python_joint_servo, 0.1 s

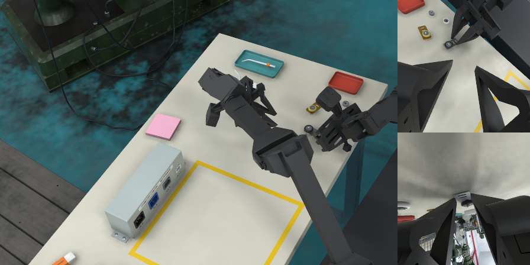R joints 75 62 37 -48 78 90, 365 79 15, 73 -9 -67, 12 99 -1, 24. L joints 24 45 49 37 109 64, 447 171 111, -58 -37 -73, -56 82 3, 37. Camera -187 1077 1352, 46 -47 -75, -80 -59 -13
right.servo_j([1.303, 1.078, 0.650, -0.844, 1.362, 1.575])
right.gripper.move(0.024)
left.servo_j([0.418, 0.782, 0.860, 0.647, 1.904, 1.120])
left.gripper.move(0.037)

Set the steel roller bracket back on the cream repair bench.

right.servo_j([1.304, 1.078, 0.649, -0.845, 1.368, 1.575])
right.gripper.move(0.038)
